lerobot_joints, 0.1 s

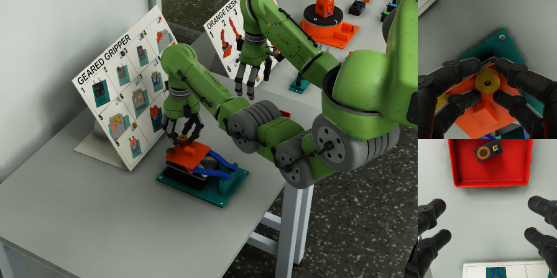R joints 13 -7 64 59 112 157 9, 502 -296 991, 0 0 -100, 0 100 0, 80, tips 18 -48 147, 18 48 147, -18 48 147, -18 -48 147. L joints -26 36 29 32 140 119 -140, 596 -57 939, 0 0 -100, -59 -80 0, 12, tips 19 14 147, 18 -14 146, -18 -14 147, -18 14 146. Torso joints 783. Base. Camera -109 1068 2130, 36 -65 -67, -88 -48 0
{"right_j1.pos": 13.1, "right_j2.pos": -6.9, "right_j3.pos": 63.9, "right_j4.pos": 59.2, "right_j5.pos": 111.9, "right_j6.pos": 157.2, "right_j7.pos": 8.8, "right_grip.pos": 63, "right_thumb_x.pos": 18.0, "right_thumb_y.pos": -48.2, "right_thumb_z.pos": 146.8, "right_index_x.pos": 18.4, "right_index_y.pos": 47.8, "right_index_z.pos": 146.6, "right_middle_x.pos": -18.4, "right_middle_y.pos": 48.0, "right_middle_z.pos": 147.0, "right_ring_x.pos": -18.4, "right_ring_y.pos": -48.0, "right_ring_z.pos": 146.7, "left_j1.pos": -26.3, "left_j2.pos": 35.8, "left_j3.pos": 29.0, "left_j4.pos": 31.7, "left_j5.pos": 139.7, "left_j6.pos": 118.8, "left_j7.pos": -140.4, "left_grip.pos": 9, "left_thumb_x.pos": 18.8, "left_thumb_y.pos": 14.0, "left_thumb_z.pos": 146.9, "left_index_x.pos": 18.4, "left_index_y.pos": -13.8, "left_index_z.pos": 146.4, "left_middle_x.pos": -18.4, "left_middle_y.pos": -13.8, "left_middle_z.pos": 146.5, "left_ring_x.pos": -18.4, "left_ring_y.pos": 14.1, "left_ring_z.pos": 146.4, "t1.pos": 783.3, "forward.pos": 0.0, "left.pos": 0.0, "turn_left.pos": 0.0}

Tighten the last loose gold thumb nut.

{"right_j1.pos": 13.1, "right_j2.pos": -6.9, "right_j3.pos": 63.9, "right_j4.pos": 59.2, "right_j5.pos": 111.9, "right_j6.pos": 157.2, "right_j7.pos": 8.8, "right_grip.pos": 64, "right_thumb_x.pos": 18.0, "right_thumb_y.pos": -48.3, "right_thumb_z.pos": 146.8, "right_index_x.pos": 18.4, "right_index_y.pos": 48.1, "right_index_z.pos": 146.6, "right_middle_x.pos": -18.4, "right_middle_y.pos": 48.3, "right_middle_z.pos": 147.0, "right_ring_x.pos": -18.4, "right_ring_y.pos": -48.4, "right_ring_z.pos": 146.6, "left_j1.pos": -26.3, "left_j2.pos": 36.2, "left_j3.pos": 27.2, "left_j4.pos": 34.9, "left_j5.pos": 137.9, "left_j6.pos": 121.9, "left_j7.pos": -115.6, "left_grip.pos": 9, "left_thumb_x.pos": 18.9, "left_thumb_y.pos": 13.7, "left_thumb_z.pos": 146.7, "left_index_x.pos": 18.4, "left_index_y.pos": -14.2, "left_index_z.pos": 146.6, "left_middle_x.pos": -18.4, "left_middle_y.pos": -13.5, "left_middle_z.pos": 146.4, "left_ring_x.pos": -18.4, "left_ring_y.pos": 14.9, "left_ring_z.pos": 146.5, "t1.pos": 783.3, "forward.pos": -0.1, "left.pos": 0.0, "turn_left.pos": 0.0}
